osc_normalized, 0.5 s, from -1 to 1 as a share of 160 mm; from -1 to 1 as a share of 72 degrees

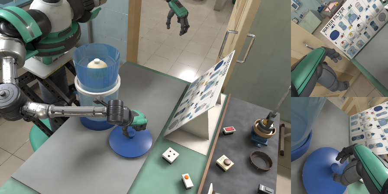R 566 -214 73, 0 0 -100, 25 97 0, 35, tips 15 22 124, 24 72 126, 6 72 125, -10 40 66, -21 39 59. L 526 318 268, 0 0 -100, -96 27 0, 66, tips 15 -6 124, 24 -87 125, 6 -87 125, -10 -40 66, -21 -39 60. Base. Camera 812 -761 800, -26 70 -67, 90 42 9

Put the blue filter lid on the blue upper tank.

[0.000, -0.001, -0.088, 0.000, 0.000, 0.000, 0.41, 0.000, 0.015, 0.000, 0.000, -0.020, 0.000, 0.000, -0.016, -0.001, -0.001, 0.000, 0.002, 0.000, 0.000, 0.000, 0.000, 0.000, 0.000, 0.000, 0.000, 0.000, -0.38, 0.000, 0.000, 0.000, 0.000, 0.000, 0.000, 0.000, 0.000, 0.000, 0.000, 0.000, 0.000, 0.000, 0.000, 0.000, 0.000, 0.000, 0.000]
